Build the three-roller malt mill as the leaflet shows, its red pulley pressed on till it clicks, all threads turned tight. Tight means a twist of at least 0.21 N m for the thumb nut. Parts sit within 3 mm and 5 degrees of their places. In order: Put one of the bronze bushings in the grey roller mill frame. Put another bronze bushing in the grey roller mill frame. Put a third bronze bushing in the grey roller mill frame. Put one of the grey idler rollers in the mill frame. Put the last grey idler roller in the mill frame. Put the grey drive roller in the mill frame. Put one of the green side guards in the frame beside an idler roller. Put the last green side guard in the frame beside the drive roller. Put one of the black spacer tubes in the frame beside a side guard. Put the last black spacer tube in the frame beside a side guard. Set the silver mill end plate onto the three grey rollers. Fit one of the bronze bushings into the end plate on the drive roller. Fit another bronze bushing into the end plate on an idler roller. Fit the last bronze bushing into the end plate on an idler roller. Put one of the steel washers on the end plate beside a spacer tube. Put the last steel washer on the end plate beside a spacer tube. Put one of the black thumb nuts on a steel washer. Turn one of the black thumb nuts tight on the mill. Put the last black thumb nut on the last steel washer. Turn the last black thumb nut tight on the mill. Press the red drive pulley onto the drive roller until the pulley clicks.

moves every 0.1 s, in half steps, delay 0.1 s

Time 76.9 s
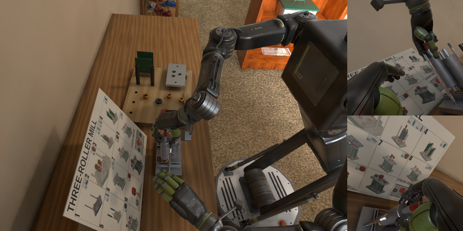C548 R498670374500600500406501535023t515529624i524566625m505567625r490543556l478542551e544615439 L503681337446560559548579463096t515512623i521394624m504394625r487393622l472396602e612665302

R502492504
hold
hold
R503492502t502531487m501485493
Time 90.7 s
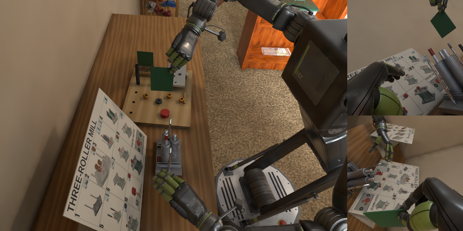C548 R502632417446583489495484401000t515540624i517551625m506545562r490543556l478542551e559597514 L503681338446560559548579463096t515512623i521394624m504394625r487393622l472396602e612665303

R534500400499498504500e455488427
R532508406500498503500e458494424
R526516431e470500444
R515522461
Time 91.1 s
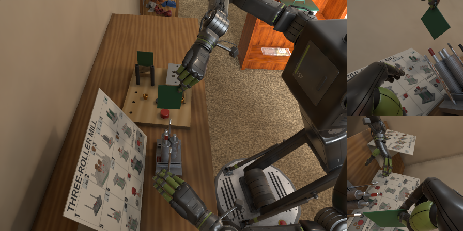C548 R509632395444582488498485401000t515540624i517551625m506545562r490543556l478542551e550594498 L503681337446560559548579463096t515512623i521394624m504394625r487393622l472396602e612665303

R508516486499500502500
R503504500
hold
hold
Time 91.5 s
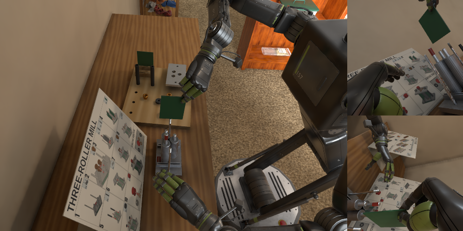C548 R511636389443582488498484401000t515540624i517551625m506545562r490543556l478542551e547595494 L503681337446560559548579463096t515512623i521394624m504394625r487393622l472396602e612665303

hold
hold
R502498504
R502500507
hold
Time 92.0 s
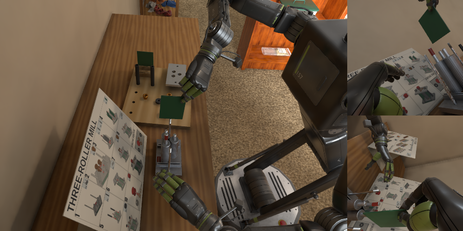C548 R510636389443582488498484401000t515540624i517551625m506545562r490543556l478542551e547595494 L503681337446560559548579463096t515512623i521394624m504394625r487393622l472396602e612665303

R503498502
hold
hold
R505518504498500506500
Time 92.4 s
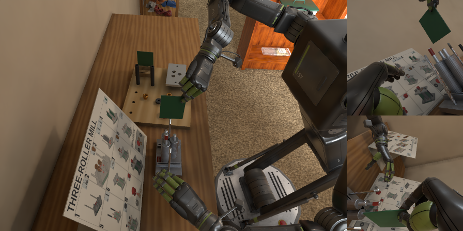C548 R511636389443582488498484401000t515540624i517551625m506545562r490543556l478542551e547596494 L503681337446560559548579463096t515512623i521394624m504394625r487393622l472396602e612665303

R506540505496500512500
R504560505
R502572504
R503578502499500502500
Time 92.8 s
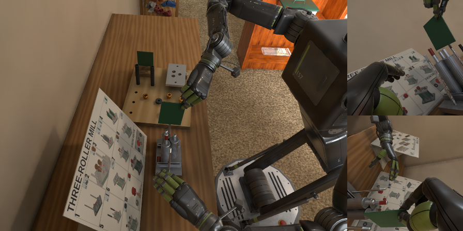C548 R511646390439578487499482402000t515540624i517551625m506545562r490543556l478542551e547603495 L503681337446560559548579463096t515512623i521394624m504394625r487393622l472396602e612665303

R502578501
R502576501
R503574502e502552494
R503562502e502540494
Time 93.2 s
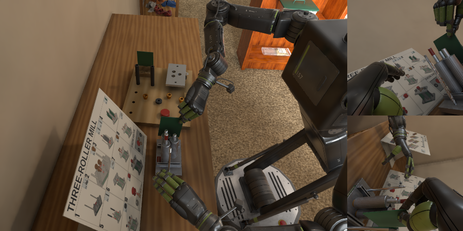C548 R511664390439578486499482402000t515540624i517551625m506545562r490543556l478542551e546616495 L503681337446560559548579463096t515512623i521394624m504394625r487393622l472396602e612665303

R502544501
R502522501
hold
hold
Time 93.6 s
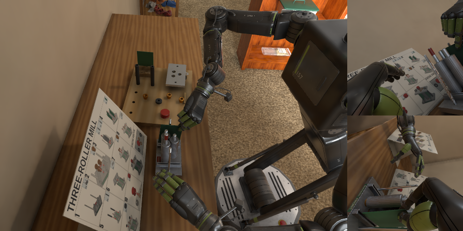C548 R511672390439578486499482402000t515540624i517551625m506545562r490543556l478542551e547623495 L503681337446560559549579463096t515512623i521394624m504394625r487393622l472396602e612665303

R503498502
hold
R502502501
R502506501501500498500
